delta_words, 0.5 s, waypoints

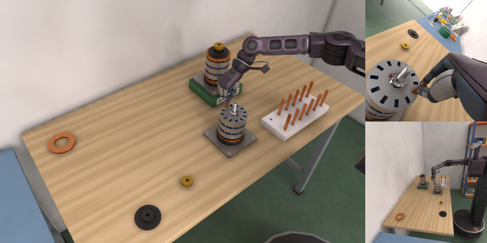R 158 723 805, -4 99 -12, -80 -11 -60, 0, tips 13 31 104, 14 45 106, 5 38 53, -9 36 47, -18 35 43. Base. Camera 891, 0 72 69, 100 0 0

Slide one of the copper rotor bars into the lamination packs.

R down 13 tipaway 0t503513495i502486494m500500500r500499500l500500500 B500500500
